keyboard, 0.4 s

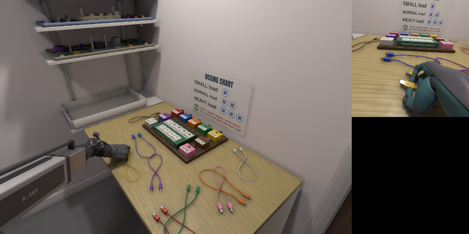R -316 693 832, -16 84 52, 96 0 29, 0, tips 18 36 103, 23 59 102, 6 34 82, -8 30 74, -17 31 65. Base. Camera 693, -1 49 87, 100 3 0

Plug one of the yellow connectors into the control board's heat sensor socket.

> r17 thumb 0 7 -4 index 1 -4 -2 middle 0 -1 -5 ring 0 -1 -4 little 0 0 -4
